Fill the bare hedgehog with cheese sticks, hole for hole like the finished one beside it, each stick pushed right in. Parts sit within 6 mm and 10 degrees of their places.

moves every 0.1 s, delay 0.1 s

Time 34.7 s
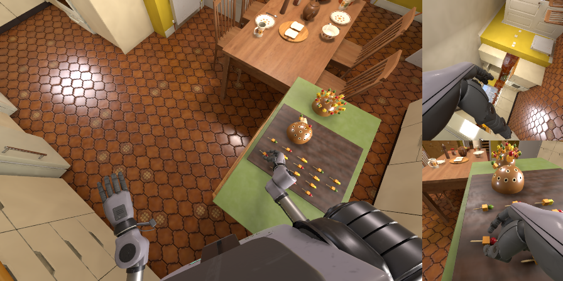C572 R582705296460582540585517550014t515526624i522567625m505544574r489540566l473538559e599635190 L412647251437560549499562422096t515512623i526395624m505394625r484394622l460398603e447626128

R500501500i499496500
R500501500t500503500i500496500
R501502500i500496500
Rt500503500i500496500
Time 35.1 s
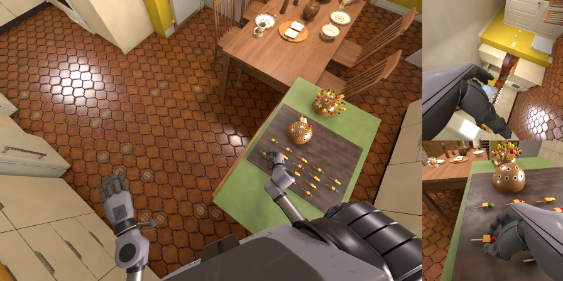C572 R582706297460582540585517550007t515531624i522562625m505544574r489540566l473538559e599635190 L412647251437560549499562422096t515512623i526395624m505394625r484394622l460398603e447626128

Rt500503500i500496500
R500499499t500501500i500498499
R499495499t500508497i499491496m500500498r500500498l500500499
R500491501500499500500t502516494i499484493m500500497r500500497l500500497
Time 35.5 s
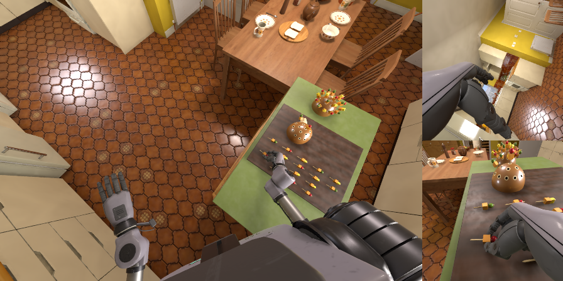C572 R582705296460582540585517550004t515532624i521559625m505544574r489540566l473538559e599635190 L412647251437560549499562422096t515512623i526395624m505394625r484394622l460398603e447626128

R503488505498495497500t501510497i499491497m500500497
R506486509494491493500t502507498i500493498m500500497r500500497
R507485513492489490500m500500497r500500497l500500498
R508485515492488489500m500500497l500500498
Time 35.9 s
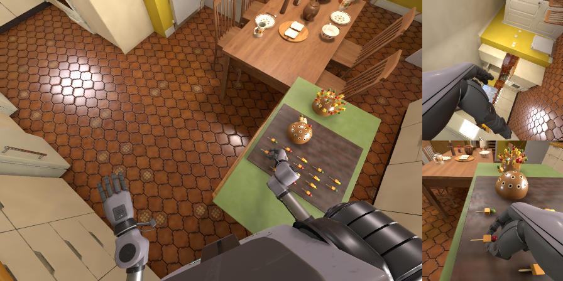C572 R584700300463588530580514559003t515533623i521558625m505544570r489540562l473538556e606634195 L412647251437561549499562422096t515512623i526395624m505394625r484394622l460398603e447626128

R510485515493487488500i499491497m500500497r500500497l500500498
R511484516493487487500t501508498m500500497l500501498
R511484517493487488500m500500497r500501497l500501498
R510485518493487488500
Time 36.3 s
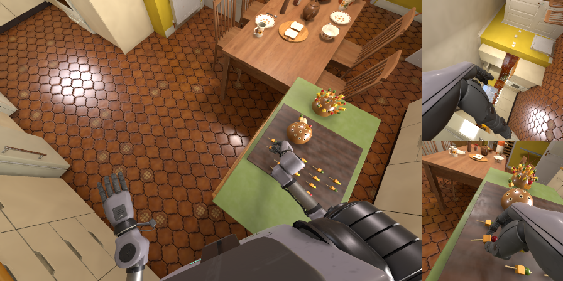C572 R589694306476596514569507572003t514533623i521558625m505544566r489540559l473538553e615632206 L412647251437560549499562422096t515512623i526395624m505394625r484394622l460398603e447626128

R511485517493487487500t502508498i499492497m500500497r500501498l500501498
R509486516493488488500
R509487516493488488500
R509488517493488488500m500501499r500501499l500501499
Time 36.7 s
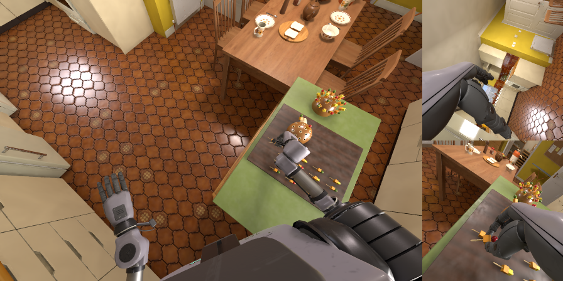C572 R594688312493600500555504584003t514533624i521558625m505544563r488541557l472539551e620631217 L412647251437561549499562422096t515512623i526395624m505394625r484394622l460398603e447626128

R509490515493488489500
R509491515493487489500
R509492515493488488500
R508493515494488488500
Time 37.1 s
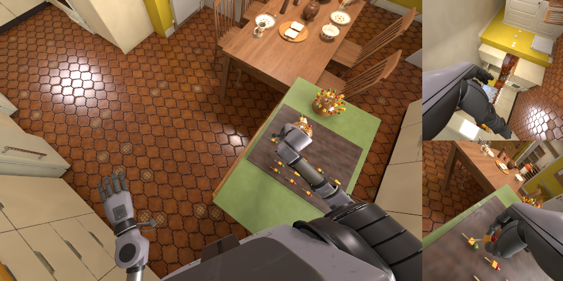C572 R599683319511599489539505592003t514533624i521558625m505545563r488542556l472540551e620632227 L412647251437561549499562422096t515512623i526395624m505394625r484394622l460398603e447626128

R507494514493488489500t503511497i499490496r500501500
R508495514493488489500t503513496i499488495
R508496515493487488500t502511497i499490496
R508498514493487488500t502509498i499491497
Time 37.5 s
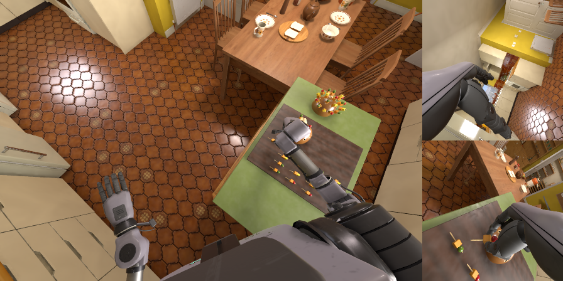C572 R603681325530594483522510597003t515533623i521557625m505545563r488543556l472540551e616636234 L412647251437560549499562422096t515512623i526395624m505394625r484394622l460398603e447626128

R509499513493488489500t502512497i499489496
R509500514493488489500t503514496i499487495
R508501514494488488500t503516494i499484493
R508502514494488488500t504518493i499482492
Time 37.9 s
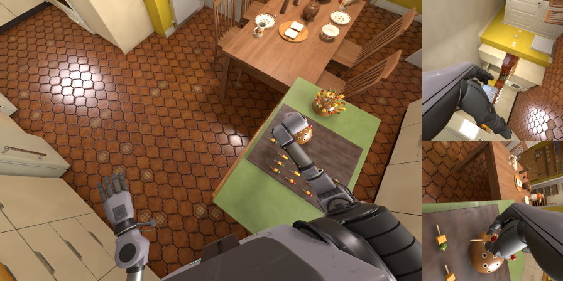C572 R608681331549585481507518598002t515534624i521558625m505545563r488543556l472540551e609640240 L412647251437560549499562422096t515512623i526395624m505394625r484394622l460398603e447626128

R509502514493488488500t504520493i499480491
R509503514493488488500t504519493
R509504514493487488500
R510505514493487488500
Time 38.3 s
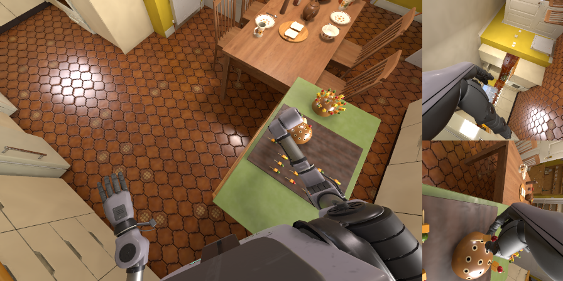C572 R612682337567573483493529595001t514535623i521557625m505545563r488543556l472540551e603642245 L412647251437560549499562422096t515512623i526395624m505394625r484394622l460398603e447626128

R511505514494488488500
R510506513494488488500
R509508514493487488500
R510509514493487488500
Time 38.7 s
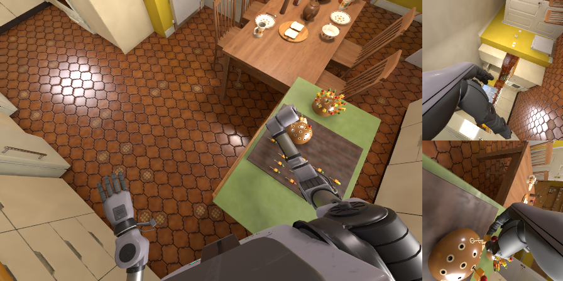C572 R617684343581558490482541589001t514535623i521557625m505545563r488543556l472540551e598644249 L412647251437560549499562422096t515512623i526395624m505394625r484394622l460398603e447626128

R510509514493487488500
R509510513493487489500
R508510511493488489500
R507509508493489490500
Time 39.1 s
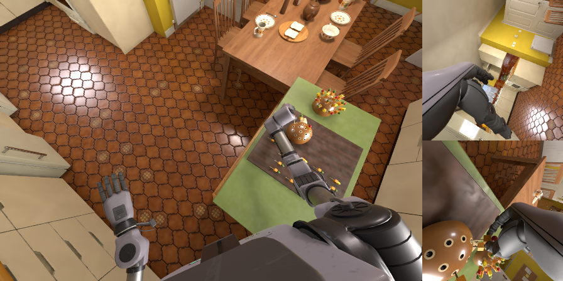C572 R622687350591542501474555580001t514535623i521557625m505545563r488543556l472540551e594645253 L412647251437560549499562422096t515512623i526395624m505394625r484394622l460398603e447626128

R503506504496494495500t505516495i499484493
R501503501499498498500t504509497i499490496r500500499
Rt503507498i499492497
hold
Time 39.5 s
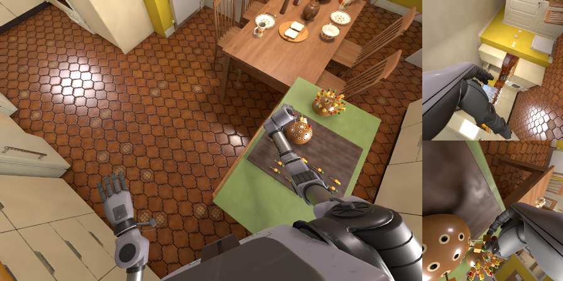C572 R623689351593537505472559576003t516534624i521558625m505545563r488543555l472540551e593645253 L412647251437560549499562422096t515512623i526395624m505394625r484394622l460398603e447626128

Rt502509498i499491497
R501500500501500501500t502510497i499490496
R502501500t502511497i499489496
R503503497501500501500r500500501
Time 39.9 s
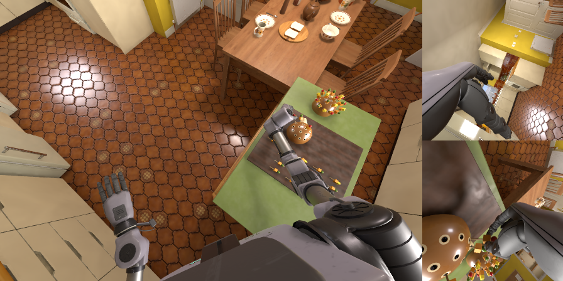C572 R623689351592538505472558577003t516533624i521558625m505545563r488543555l472540551e594645253 L412647251437561549499562422096t515512623i526395624m505394625r484394622l460398603e447626128

R503504495
R503503496
hold
Rt503514496i499486495
